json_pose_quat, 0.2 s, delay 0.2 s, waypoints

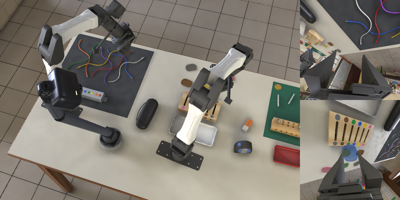R 356 -342 868, -5 43 -90, -47 79 40, 41. L 386 110 902, 17 -52 -84, 70 66 -27, 75. Camera -430 -442 2147, 43 23 -87, 41 -91 -4
{"right": {"position": [0.356, -0.342, 0.868], "rotation": [0.029, -0.241, 0.945, 0.218], "gripper": 0.041}, "left": {"position": [0.386, 0.110, 0.902], "rotation": [0.183, 0.348, 0.892, -0.221], "gripper": 0.075}}

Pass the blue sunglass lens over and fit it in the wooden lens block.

{"right": {"position": [0.356, -0.299, 0.880], "rotation": [0.037, -0.144, 0.936, 0.318], "gripper": 0.038}, "left": {"position": [0.382, 0.053, 0.908], "rotation": [0.235, 0.438, 0.821, -0.280]}}
